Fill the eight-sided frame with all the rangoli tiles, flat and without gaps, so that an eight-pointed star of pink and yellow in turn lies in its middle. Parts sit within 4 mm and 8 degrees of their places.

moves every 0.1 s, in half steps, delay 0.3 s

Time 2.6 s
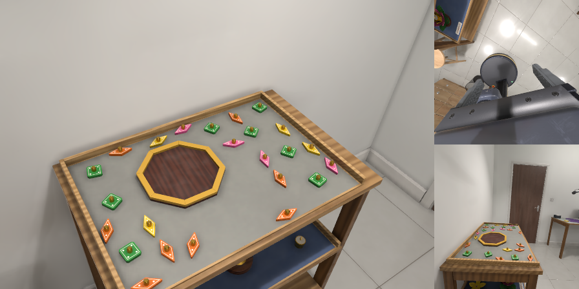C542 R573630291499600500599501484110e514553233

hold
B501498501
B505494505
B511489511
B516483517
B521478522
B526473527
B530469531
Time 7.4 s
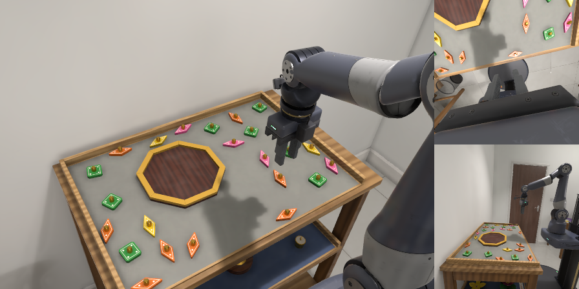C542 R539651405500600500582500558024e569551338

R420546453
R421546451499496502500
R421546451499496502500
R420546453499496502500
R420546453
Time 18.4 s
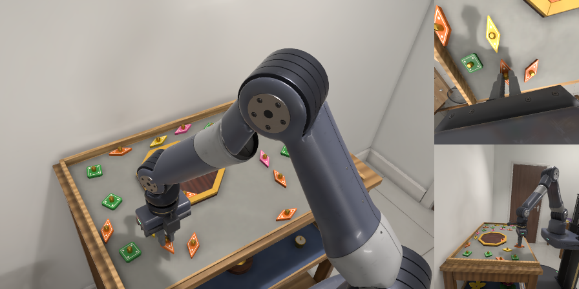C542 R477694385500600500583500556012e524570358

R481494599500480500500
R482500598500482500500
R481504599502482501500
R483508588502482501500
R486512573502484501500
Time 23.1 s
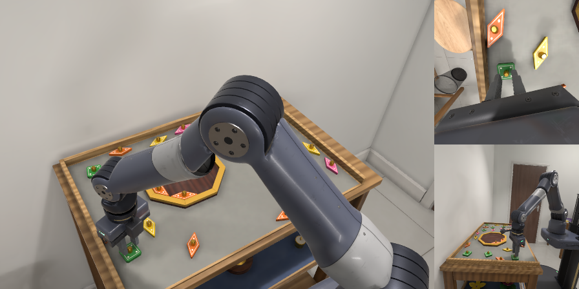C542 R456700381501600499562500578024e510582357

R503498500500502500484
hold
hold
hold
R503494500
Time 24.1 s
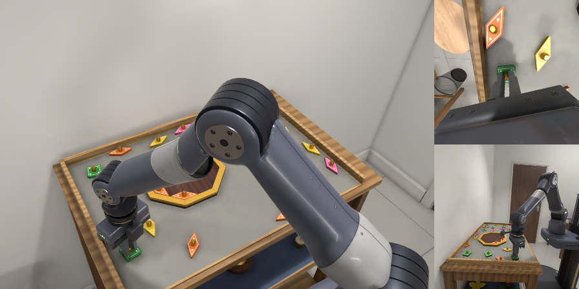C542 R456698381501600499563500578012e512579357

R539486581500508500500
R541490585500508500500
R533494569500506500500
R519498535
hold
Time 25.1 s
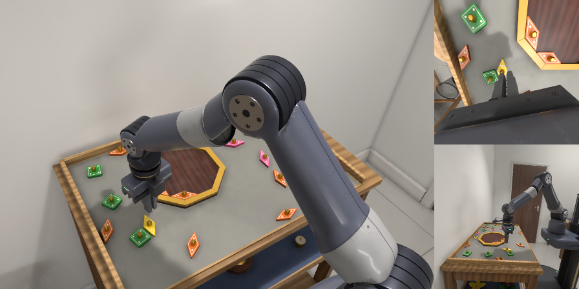C542 R466691404500600499568500573006e519578366

R485524463500484500500
R497508488
hold
hold
hold
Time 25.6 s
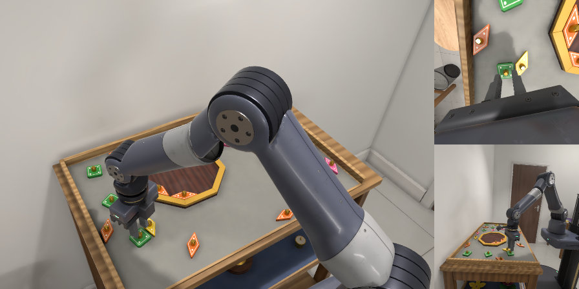C542 R460697391501600500553500585025e514580362

hold
hold
R503498502
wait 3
R501514498
R501530498499498502500
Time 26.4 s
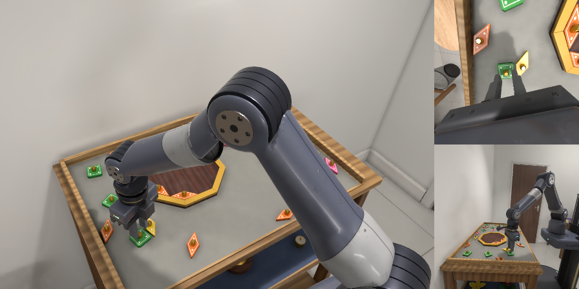C542 R460697392500600500553500585025e514580362

R503526500
R503512500
hold
hold
R503498500500500500483
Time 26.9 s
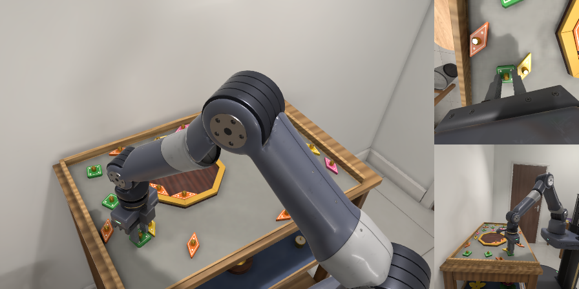C542 R460702392500600499552501585025e512583363

hold
hold
hold
R503494500
R503470500
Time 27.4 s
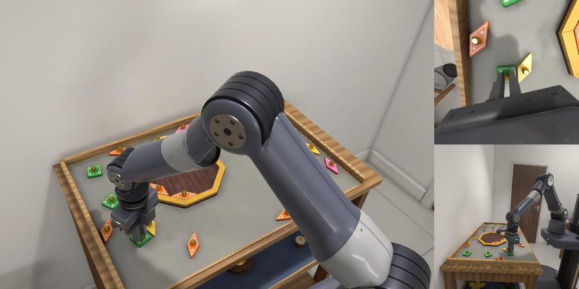C542 R460702392500600499552501585012e512583363

R505446504502502501500
R514448524502506501500
R524468547500512500500
R531482567498516499500
R537486579500516500500
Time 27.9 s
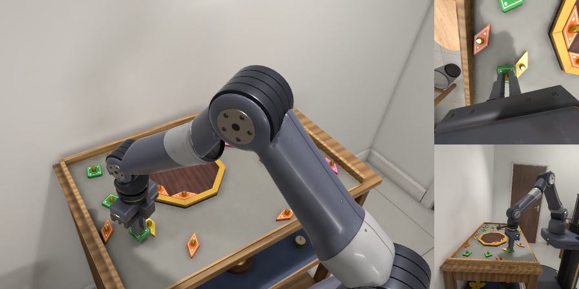C542 R461694393500600500554500584012e516578362

R539490583500516500500
R540496582500518500500
R540502582500518500500
R539506581502516501500
R532510566503514500500
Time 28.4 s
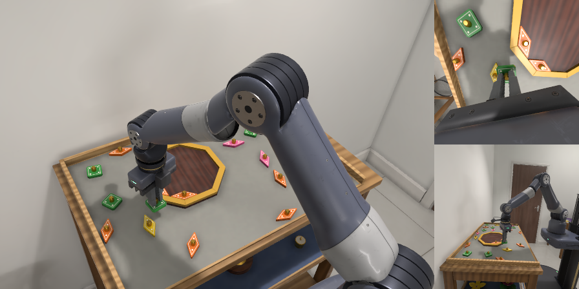C542 R470691414500600499566501575012e522580372

R524512547501512498500
R513508525500508500500
hold
hold
R501496498
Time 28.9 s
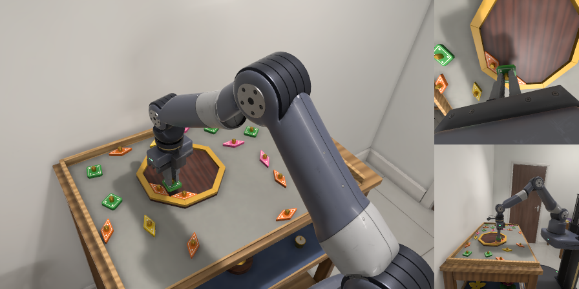C542 R478694430500600499575501567012e524584381

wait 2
R503510500
R504522501500502500500
R504522501
R503518500
R502514497
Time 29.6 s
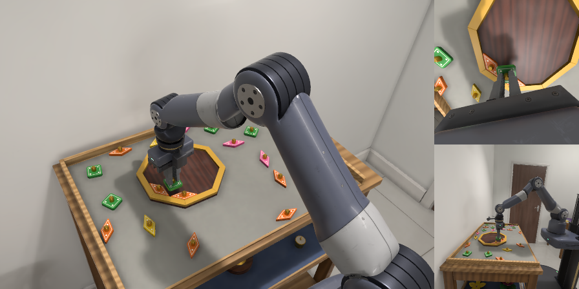C542 R478695430500600499575501566012e524585382

R501512496
hold
hold
R501498498
hold
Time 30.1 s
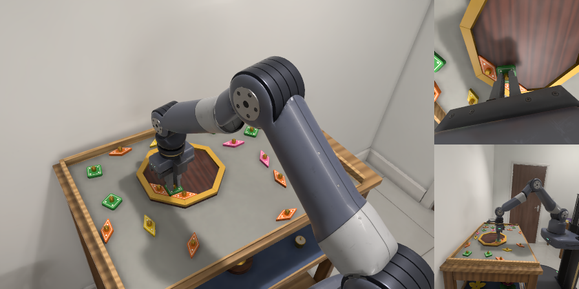C542 R478700430500600499575501566012e523587383

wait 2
R503498500502500501510
R503498500502500501508
R503498500500500500500
hold
R501486498
R501464498
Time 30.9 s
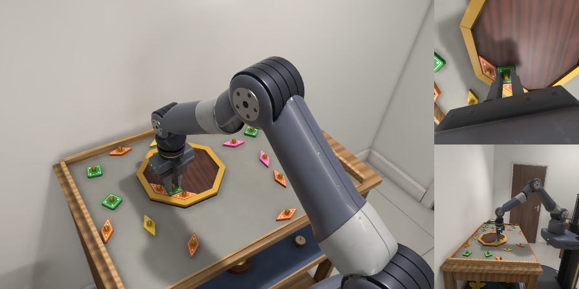C542 R478700429499600500575501566020e523587382

R507456485500500500505
R518470458500498500500
R524486433500496500500
R531494418500496500500
R534498410
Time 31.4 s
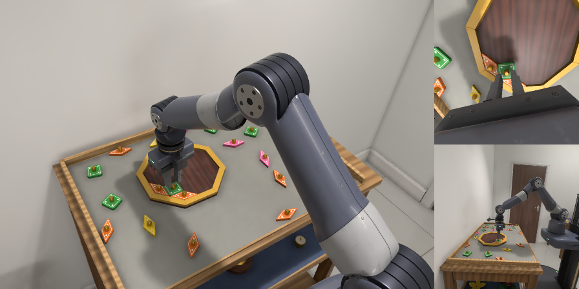C542 R478694428500600499575501566025e525584380

R535502406500496500500
R534506407
R536510409500496500500
R531514418
R526516434
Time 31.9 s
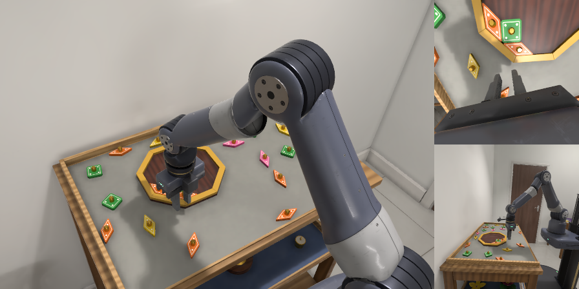C542 R487693404500600500573500569025e530570366

R518512458498498499500
R509506482
hold
hold
hold
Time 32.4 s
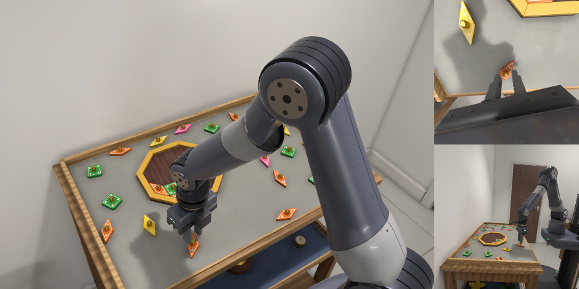C542 R493697387500600500571500570025e530567360

hold
R501516498
R501532498
R501528498
R502512501
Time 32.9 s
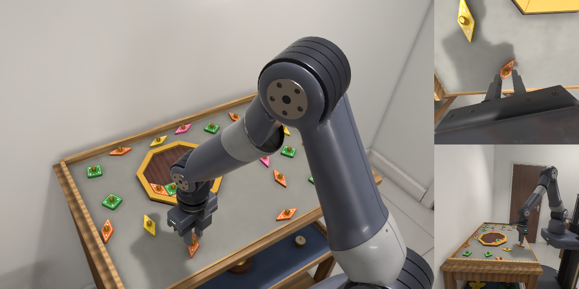C542 R493697387500600500571500570025e530567360

hold
hold
R500498500500500503483
hold
R503498500500500500500
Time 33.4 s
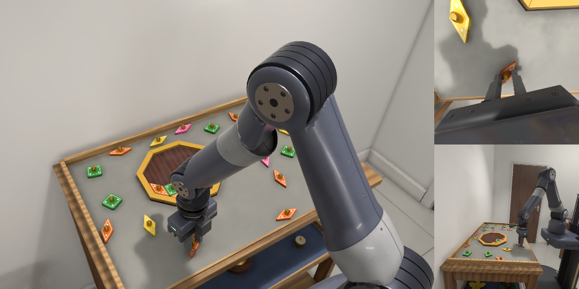C542 R493702387501600500571500570025e527570362

hold
hold
hold
R500494500
R501470498
R502446504500502500500
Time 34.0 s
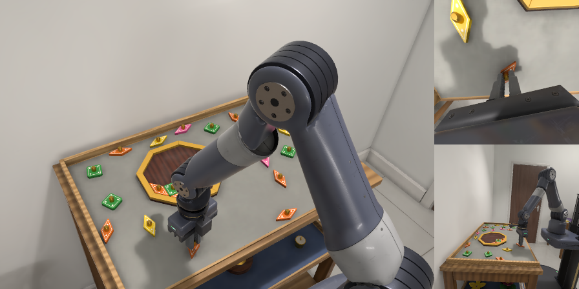C542 R493702387500600500571500570012e527570362

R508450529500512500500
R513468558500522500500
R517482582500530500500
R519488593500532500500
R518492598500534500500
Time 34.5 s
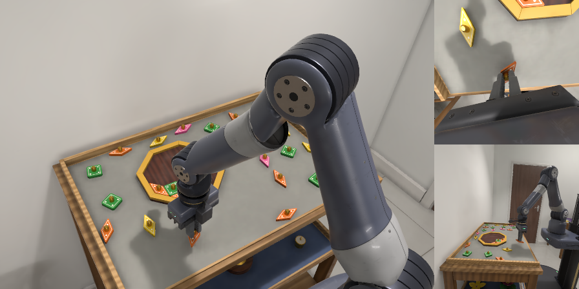C542 R494692393500600500577500564012e534566361

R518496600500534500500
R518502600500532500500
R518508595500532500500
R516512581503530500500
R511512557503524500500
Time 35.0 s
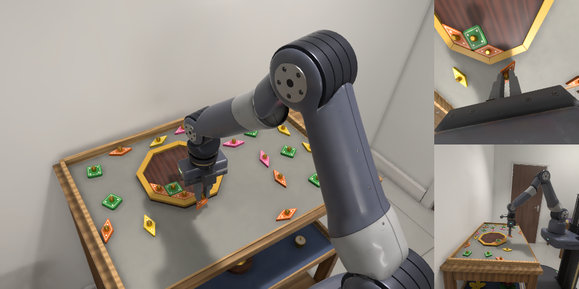C542 R498691417500600499592501540013e536570372

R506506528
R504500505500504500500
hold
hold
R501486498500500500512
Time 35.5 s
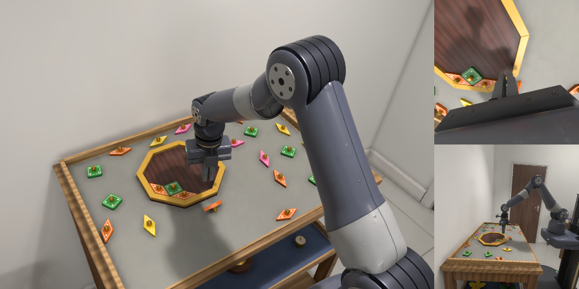C542 R501693432500600499598500521005e536577382

R501472498500498500500
R502472494498488496500
R503482490497476490500
R503488487499470489500
R502490484500468487500
